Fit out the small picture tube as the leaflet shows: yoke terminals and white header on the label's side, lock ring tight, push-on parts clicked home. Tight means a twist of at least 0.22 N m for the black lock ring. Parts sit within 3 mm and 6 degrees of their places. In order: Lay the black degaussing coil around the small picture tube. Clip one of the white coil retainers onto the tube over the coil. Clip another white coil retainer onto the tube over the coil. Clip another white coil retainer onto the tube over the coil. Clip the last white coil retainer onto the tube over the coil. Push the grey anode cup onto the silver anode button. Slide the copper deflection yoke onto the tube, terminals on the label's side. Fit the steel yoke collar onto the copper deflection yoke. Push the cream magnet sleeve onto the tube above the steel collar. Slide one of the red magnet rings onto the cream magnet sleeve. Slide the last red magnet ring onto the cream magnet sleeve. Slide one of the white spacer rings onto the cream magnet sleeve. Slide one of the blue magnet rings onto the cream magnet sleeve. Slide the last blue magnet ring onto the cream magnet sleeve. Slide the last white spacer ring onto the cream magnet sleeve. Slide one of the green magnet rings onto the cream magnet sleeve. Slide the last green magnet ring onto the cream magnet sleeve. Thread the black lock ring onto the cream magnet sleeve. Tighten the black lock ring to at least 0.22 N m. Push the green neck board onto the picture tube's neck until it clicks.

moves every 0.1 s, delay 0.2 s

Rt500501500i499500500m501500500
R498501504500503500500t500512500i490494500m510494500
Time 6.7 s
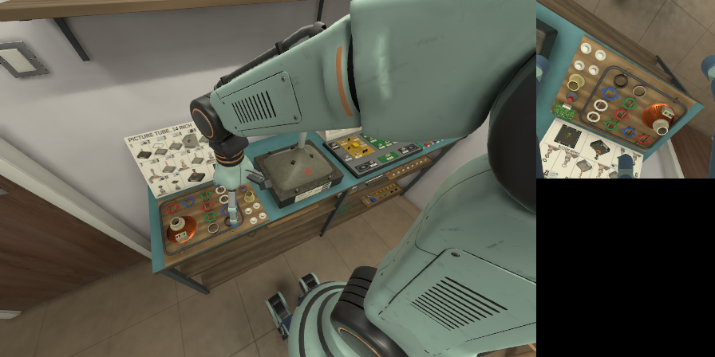C551 R479604321500600500411500455142t500418647i571541647m429541647e538507269

R494503510500508500500
R490506515500513500500t500510499i491495499m509495499
R488510518500517500500t500507499i491495499m509495499
R487514519500519500500t500506500i490495500m510495500
R488517518500519500500t500506500i490494500m510494500
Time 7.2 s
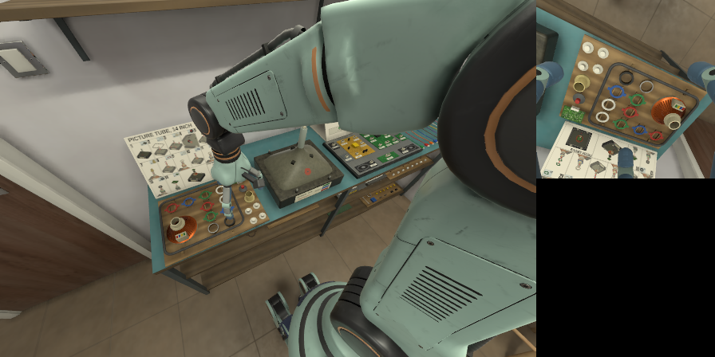C551 R476606326500600500405500468122t500431647i560534647m440534647e535508272

R491519516500518500500t500506500i489494500m511494500
R491520515501519501500t500507500i490494500m510494500
R492521514501519501500t500508500i490494500m510494500
R492522513500519500500t500508500i490494500m510494500
R493523512500519500500t500509500i490494500m510494500
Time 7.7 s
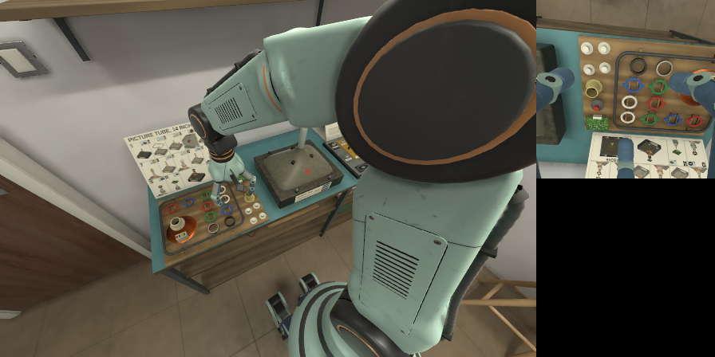C551 R470616335500600500400500503091t500441646i544526647m456526647e525512281

R493523512501519500500t500509500i490494500m510494500
R494523511501518500500t500511500i490494500m510494500
R494521511500516501500t500512500i490494500m510494500
R495517509500514501500t500512500i489494500m511494500
R497512505500510500500t500512500i495497500m505497500
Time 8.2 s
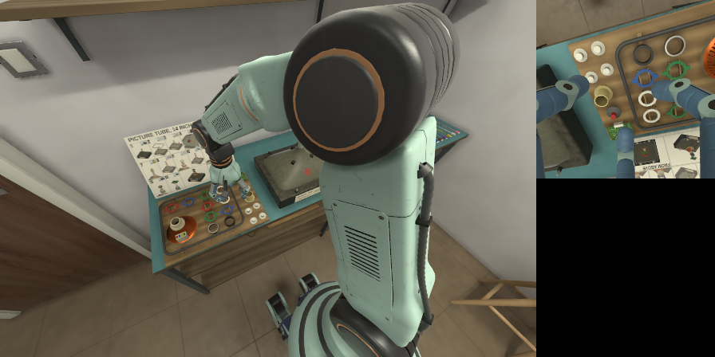C551 R466628342501600500407501537059t500456647i530517647m470517647e518517290

R498506502500505500500t500512500i495497500m505497500
R499502501t500511500
Rt500507497i487492495m513492495
Rt500504500i499499500m501499500
Rt500509497i489494495m511494495
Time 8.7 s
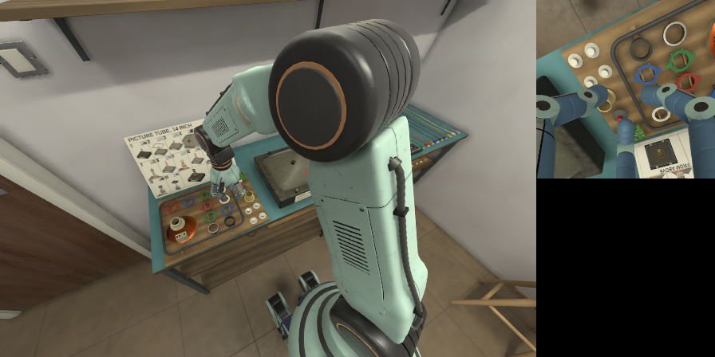C551 R465632344500600499413500549033t500474647i521512647m479512647e514520294

Rt500501502i505503502m495503502 B505499498
Rt500499501 B518498494
B534496489
B544494486
B544494486
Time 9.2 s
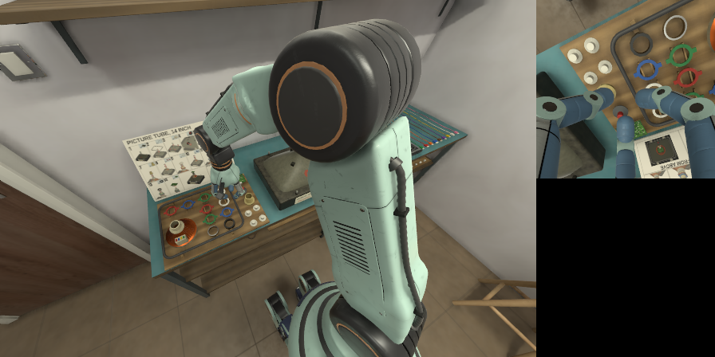C551 R465632345500600500412500548026t500478646i518510646m482510646e514520293

B535495489
R501499498501500500500 B518497494
R501498497
hold
hold
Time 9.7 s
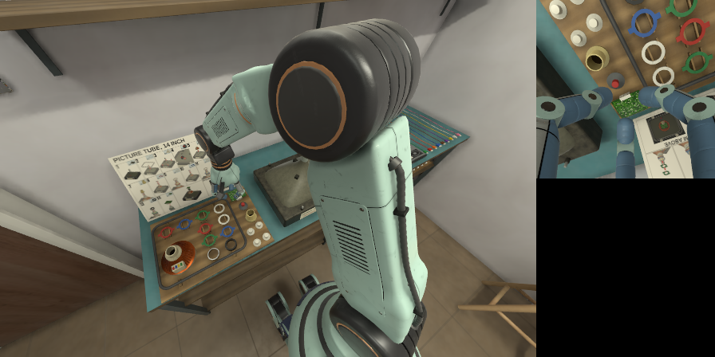C551 R465633344500600500412500548029t500477646i520511646m480511646e515520292

hold
hold
hold
hold
R500491500
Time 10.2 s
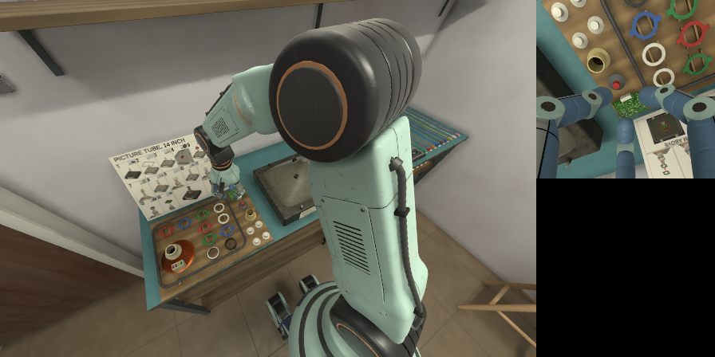C551 R465632344500600500412500548029t500477646i520511646m480511646e514520293

R500485500
R500496499
R500516499
R499534499
R499543499500499500500
